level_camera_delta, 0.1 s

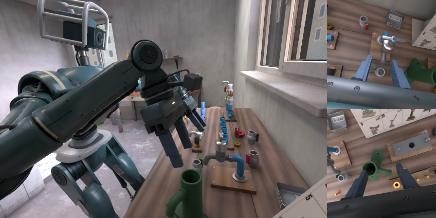R 24 184 290, 30 94 -14, -40 -1 -92, 64. L 126 236 533, 52 81 -28, -38 -7 -92, 42. Base. Camera 1222, -2 28 96, 100 9 0

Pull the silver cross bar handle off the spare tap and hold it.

L493501481502494485500 B500500500
